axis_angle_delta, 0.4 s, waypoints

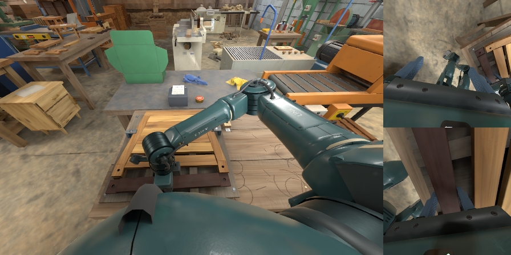R 298 1 40, -1 -1 -100, 97 -23 -1, 47. L 241 359 269, 1 0 -100, 50 -87 0, 110. Base. Head -17 46. Camera 106 -23 502, 66 -20 -72, -29 -96 0

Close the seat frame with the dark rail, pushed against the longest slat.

right position: 1.2 -0.9 -0.2; rotation: 0.06 -0.21 -0.98 0.5; gripper: 3.6
left position: 0.0 0.0 0.0
base: 0.0 0.0 0.0
head: 0.1 0.0
